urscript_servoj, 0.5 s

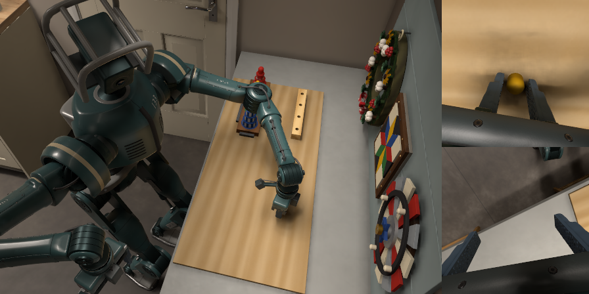R joints 29 106 -11 125 -68 97 -149, 291 -389 240, 0 0 -100, 0 100 0, 110. L joints 80 20 -90 70 82 -84 52, 552 106 28, 0 1 -100, -4 100 1, 34. Torso joints 348. Base. Camera 660 -532 1121, -30 56 -78, 88 48 0
servoj([0.5050, 1.8421, -0.1834, 2.1891, -1.1801, 1.6974, -2.5918]) # right
rq_move(0) # right
servoj([1.3974, 0.3576, -1.5697, 1.2157, 1.4322, -1.4629, 0.9110]) # left
rq_move(177) # left
set_torso([0.348])
set_base([0.000, 0.000, 0.0000])

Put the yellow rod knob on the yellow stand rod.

servoj([0.5061, 1.8425, -0.1846, 2.1895, -1.1799, 1.6971, -2.5919]) # right
servoj([1.4079, 0.3644, -1.5629, 1.2277, 1.4375, -1.4765, 0.9144]) # left
rq_move(255) # left
